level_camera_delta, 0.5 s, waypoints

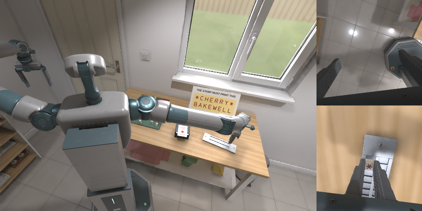R 622 1045 749, 0 100 0, -46 0 -89, 18. L -783 655 894, 0 100 0, 98 0 18, 128. Base. Camera 1112, 3 67 74, 100 -4 0

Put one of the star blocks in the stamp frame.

R500522495500500500482 L500500500500500500500 B500500500
